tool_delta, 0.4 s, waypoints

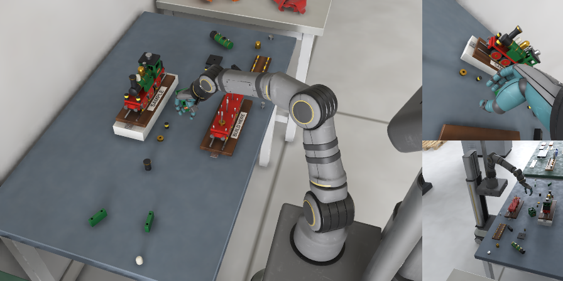R -86 942 979, 1 100 -1, -75 1 66, 29, tips 13 19 104, 20 60 105, 5 60 105. Base. Camera 1061, -1 74 68, 100 1 0

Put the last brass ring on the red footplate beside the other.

R559566557499500514499t500500500i500500500m500499500 B500500500
